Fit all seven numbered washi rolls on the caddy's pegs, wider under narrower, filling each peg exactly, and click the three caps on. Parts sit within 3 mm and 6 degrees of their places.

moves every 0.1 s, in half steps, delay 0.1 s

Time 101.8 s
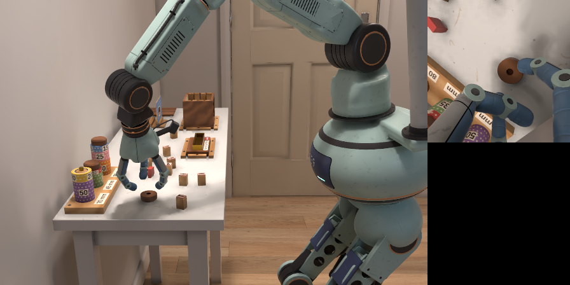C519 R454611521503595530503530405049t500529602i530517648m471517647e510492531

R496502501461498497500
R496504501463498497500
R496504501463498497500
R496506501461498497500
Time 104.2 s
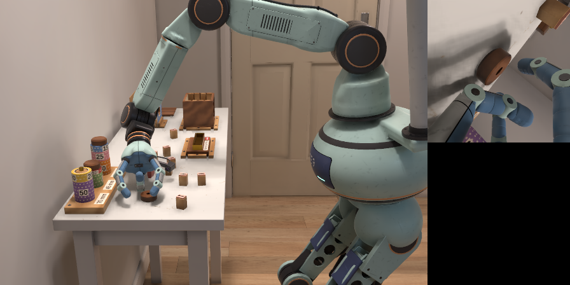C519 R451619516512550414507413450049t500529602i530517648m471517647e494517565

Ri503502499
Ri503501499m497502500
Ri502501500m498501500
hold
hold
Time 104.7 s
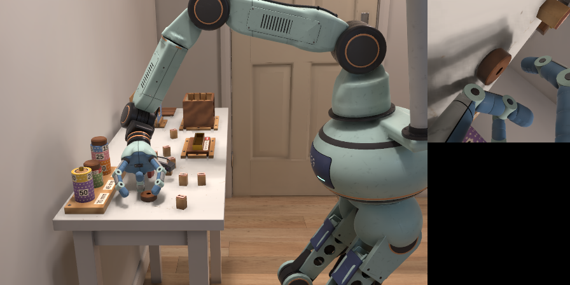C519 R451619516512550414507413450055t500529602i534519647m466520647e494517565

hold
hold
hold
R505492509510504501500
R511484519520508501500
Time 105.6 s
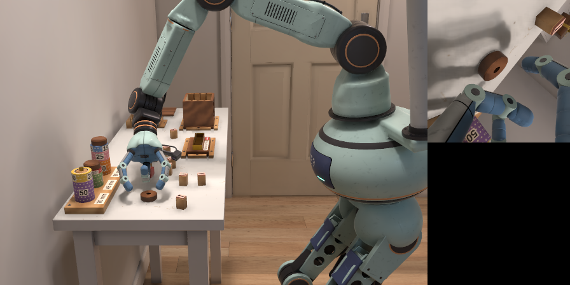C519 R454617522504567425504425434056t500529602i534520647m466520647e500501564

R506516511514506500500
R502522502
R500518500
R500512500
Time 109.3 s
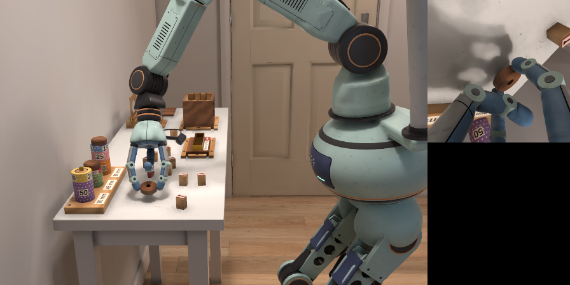C519 R455615525501588453502453412041t500529602i525512652m475513653e507490556

R500490498536500501500
R499492496538498501500
R497490496536498501500
R497492496536500501500
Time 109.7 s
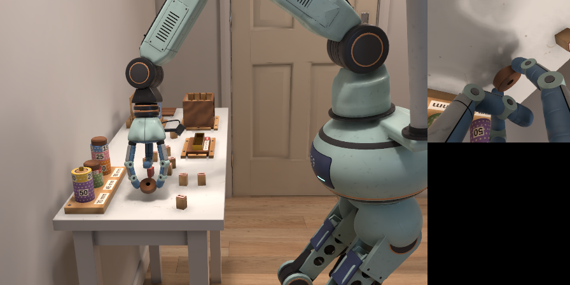C519 R455612525500598482503482402041t500529602i525512652m475513653e511485546

R497494496536500501500
R499494496536500501500
R500496498538500501500
R500498498538500501500
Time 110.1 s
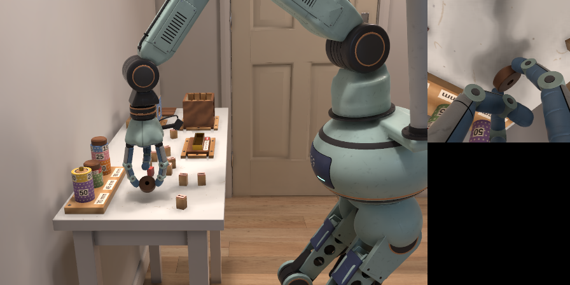C519 R455611525499600509503509400041t500529602i525512652m475513653e512486538

R497498496539498503500
R497500496537498503500
R497500496536500501500
R500502498536500501500
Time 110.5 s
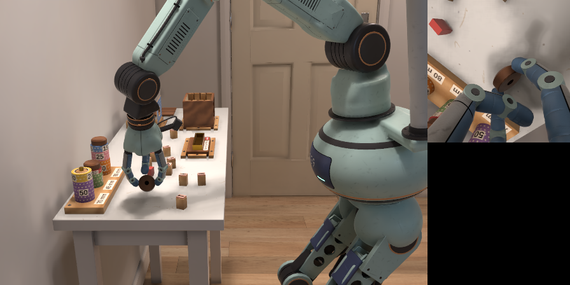C519 R454610525498593536503536407041t500529602i525512652m475513653e511492529

R499502496536500501500
R499502496538500501500
R499502496538500501500
R499504496538498501500
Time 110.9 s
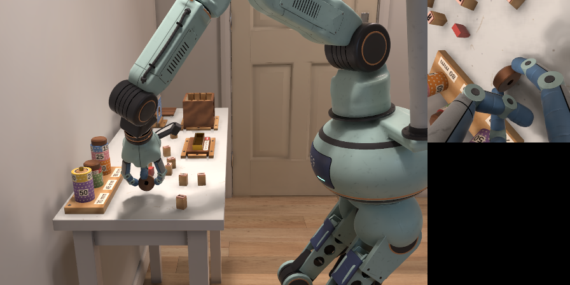C519 R454610526497580560503560420041t500529602i525512652m475513653e509502520

R497504496537498503500
R497506496537500503500
R499508496536500501500
R499510496536498501500
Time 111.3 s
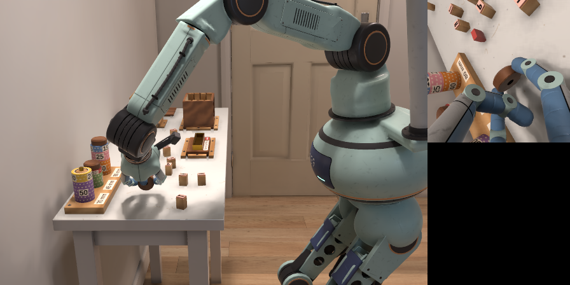C519 R453610525496560580502580440041t500529602i525512652m475513653e508516513

R499512494536498501500
R499514496536500501500
R499514496536500501500
R501512496533498502500
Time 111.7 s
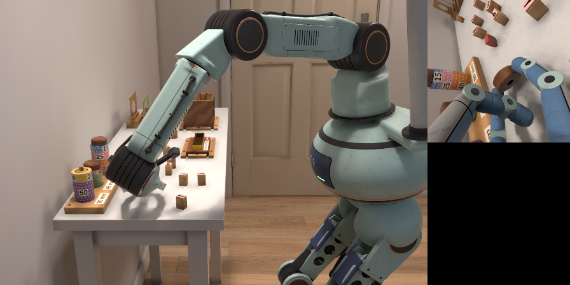C519 R453612525496537593502593463041t500529602i525512652m475513653e508535507

R502510498524498501500
R500506500514498500500
R500502500506500501500
hold
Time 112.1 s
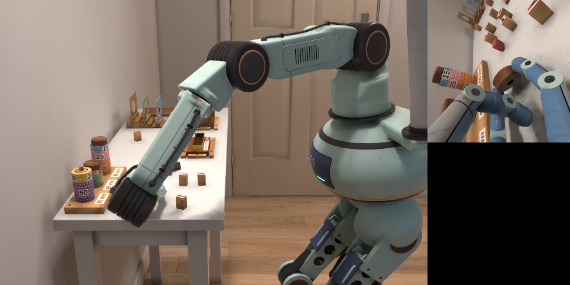C519 R453613524495522597502597478041t500529602i525512652m475513653e508543505

hold
R500504500
R500508500
R500508500
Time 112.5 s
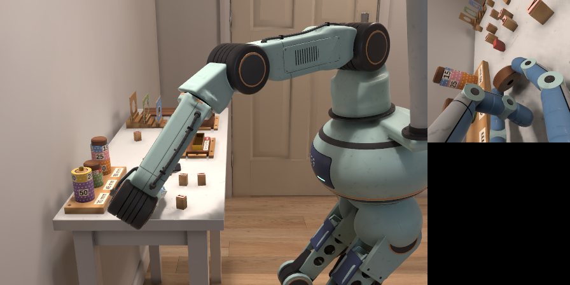C519 R453614524495522597501598478041t500529602i525512652m475513653e508545505

R500506500
hold
hold
hold
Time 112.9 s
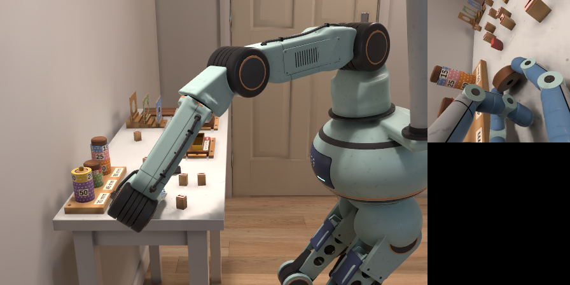C519 R453615524495522597501598478041t500529602i525512652m475512653e508545505

Ri505504499m495504499
hold
Ri504505499
Ri504504498m495503498
Ri505504498m495504498
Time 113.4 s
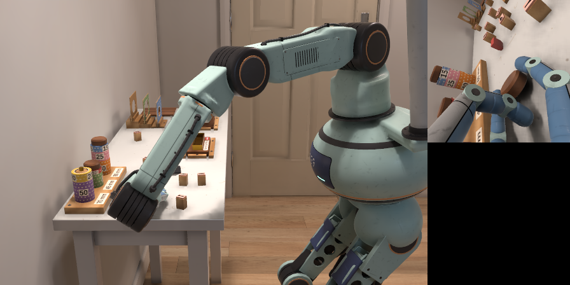C519 R453615524495522597501598478048t500529602i530516651m470516652e508545505

hold
Ri505503498m496504498
Ri504503498m496503498
Rm497502498
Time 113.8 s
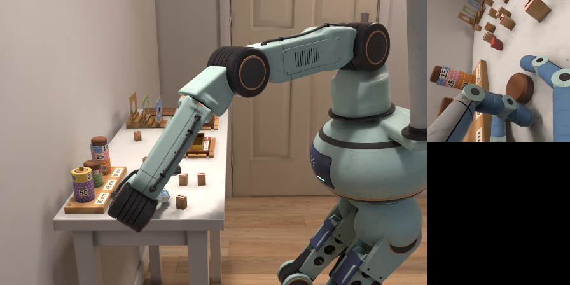C519 R453615524495522597501598478056t500529602i535519649m466520649e508545505

Ri501501498m499500498
hold
hold
R500488500t500489518i490495500m510495500
R500478500498500500500t500456540i498499500m502499500
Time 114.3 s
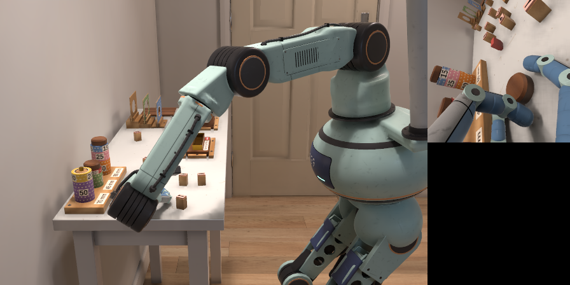C519 R453614524495522597501598478058t500529603i536520647m464520647e508544505

R500480500490504503500t500440539
R498486500483510508500t500451524
R498488502479516511500t500473507
R498490502475518511500t500488502
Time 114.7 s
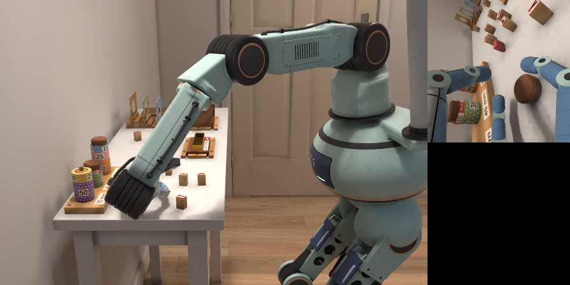C519 R453611524497529596497596471052t500474645i533519647m467519647e508538506

R498490500471518512500
R500490500471518512500t500496500
R500488500471518512500t500498500
R500490500471518512500
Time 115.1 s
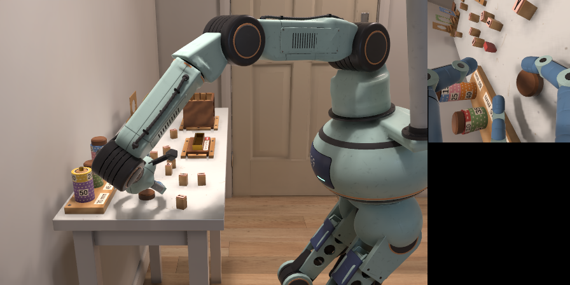C519 R454609524507549587482586453062t500462646i534520647m466519647e506526511

R502492500471518512500
R502494502471518512500
R502498502471518512500
R500502500471518512500
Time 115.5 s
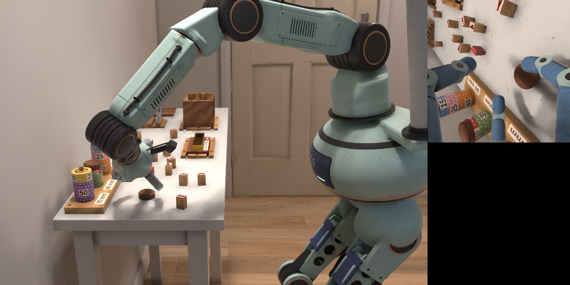C519 R454608524512567573467572439062t500461646i534520647m466519647e506514517

R500504500471518512500
R500506502471518512500
R501506504473518512500
R500504502471518512500
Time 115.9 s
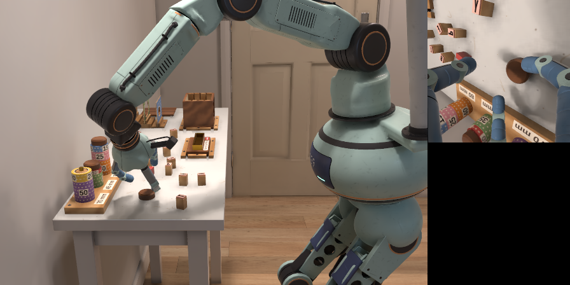C519 R454609523514580558455557432062t500461646i534520647m466519647e506507522

R502504502471518512500
R502504502471518512500
R501506504472518514500
R501506504473516512500
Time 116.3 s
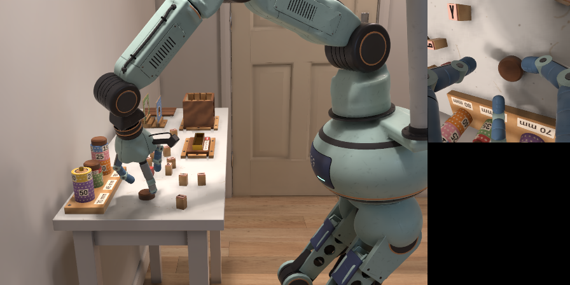C519 R454611523512593535439535429062t500461646i534520647m466519647e508497530

R503506504471516512500
R502506502471518512500
R502506502473518512500
R500506502475516511500
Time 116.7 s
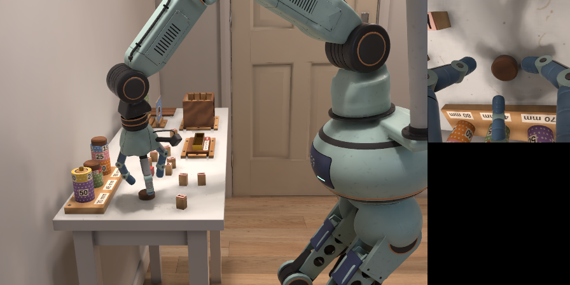C519 R454613523506599515427514433062t500461646i534520647m466519647e510490537

R500504502479512509500
R501502504485508506500
R500500502490506503500
hold
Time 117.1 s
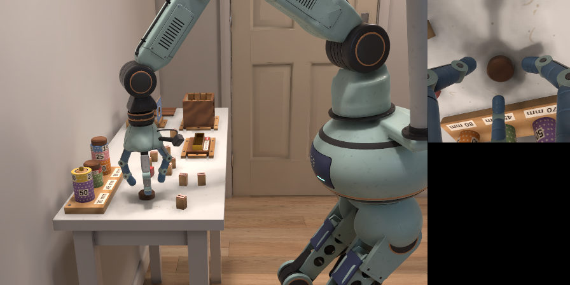C519 R454614523501600501422501438062t500461646i534520647m466519647e511487541

hold
hold
R500520500t500505500i496497500m505498500
R498536500
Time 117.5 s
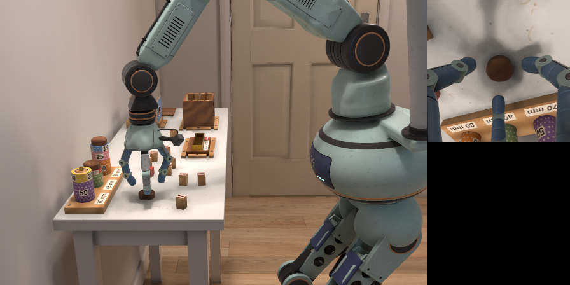C519 R454614523500600500421500439062t500461646i534519647m466519647e510488541

R498534500t500505500i496498500m505497500
R500520500t500505500i495498500m505497500
R500510500t500505500i495498500m505497500
Rt500505500i496498500
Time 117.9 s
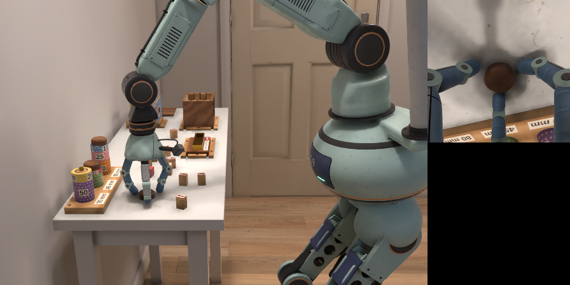C519 R454620523500600500421500439049t500468646i528516647m472516647e508491540

Rt500505500i496497500m505497500
Rt500505500i496497500
Rt500505500i496498500m505497500
Rt500505500i496498500m505498500
